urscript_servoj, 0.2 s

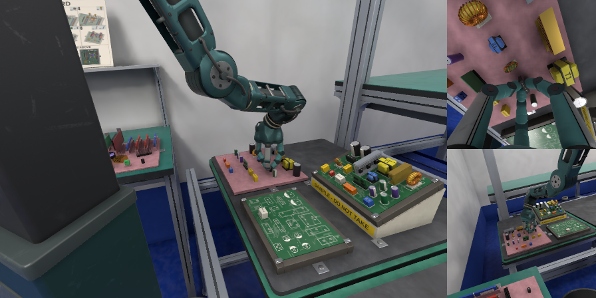R joints 34 21 57 39 -88 72, 438 -160 -20, 0 0 -100, -36 -93 0, 5, tips 0 -8 152, 14 8 153, -7 4 152. Torso joints 828. Base. Camera -208 -304 334, 83 40 -40, 41 -91 -6
servoj([0.5967, 0.3608, 0.9919, 0.6768, -1.5433, 1.2585])
rq_move(247)
set_thumb([0.000, -0.008, 0.152])
set_index([0.014, 0.008, 0.153])
set_middle([-0.007, 0.004, 0.152])
set_torso([0.828])
set_base([0.000, 0.000, 0.0000])

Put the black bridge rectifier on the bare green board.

servoj([0.5970, 0.3544, 1.0218, 0.6766, -1.5619, 1.2732])
rq_move(255)
set_thumb([0.000, -0.001, 0.148])
set_index([0.001, 0.000, 0.146])
set_middle([0.004, -0.002, 0.146])
set_base([0.000, 0.000, 0.0006])
